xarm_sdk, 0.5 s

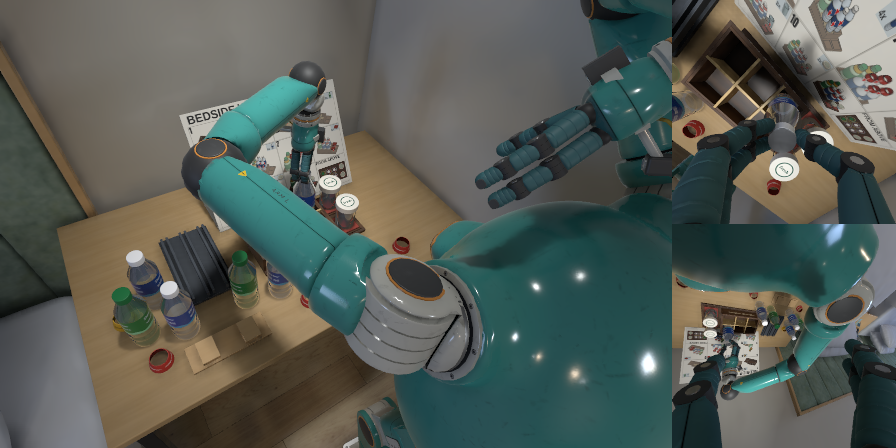R 107 92 525, 33 54 -78, -59 76 28, 126, tips 0 -75 146, 12 74 147, -12 74 147. L 538 159 175, 1 0 -100, 81 -58 1, 20, tips 0 19 145, 12 -18 145, -12 -19 146. Base. Camera -110 411 775, 58 -32 -75, -39 -92 9
right.set_servo_cartesian([106.9, 91.7, 525.1, 160.2, 34.4, -153.6])
right.set_gripper_position(850)
right.move_thumb(0.0, -74.9, 145.6)
right.move_index(11.5, 73.7, 146.7)
right.move_middle(-11.5, 73.7, 146.7)
left.set_servo_cartesian([538.2, 159.3, 175.0, 179.6, -0.1, 54.4])
left.set_gripper_position(138)
left.move_thumb(0.0, 19.1, 144.5)
left.move_index(11.5, -17.5, 145.4)
left.move_middle(-11.5, -19.4, 146.3)
base.move(0.0, 0.0, 0.0)

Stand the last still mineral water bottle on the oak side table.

right.set_servo_cartesian([106.8, 91.6, 525.2, 160.2, 34.4, -153.6])
right.move_index(11.5, 73.6, 146.8)
right.move_middle(-11.5, 73.6, 146.8)
left.set_servo_cartesian([530.1, 161.7, 245.3, 179.8, 0.2, 53.4])
left.set_gripper_position(34)
left.move_thumb(0.0, 0.2, 136.7)
left.move_index(11.5, -4.3, 141.0)
left.move_middle(-11.5, -2.3, 140.5)
base.move(-0.1, 0.1, 0.0)
